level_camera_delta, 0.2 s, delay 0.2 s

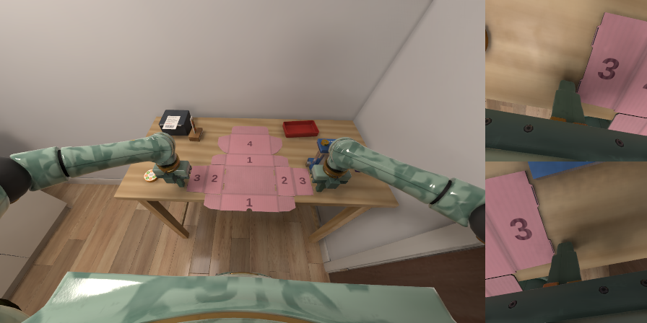R 292 572 303, 1 100 -1, 100 -1 -3, 0. L -237 571 323, 1 100 -1, 100 -1 -3, 0. Base. Head 2 53. Camera 1410, 0 80 60, 100 0 0

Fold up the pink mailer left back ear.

R499508500501500499500 L500509500500500500500 B500500500
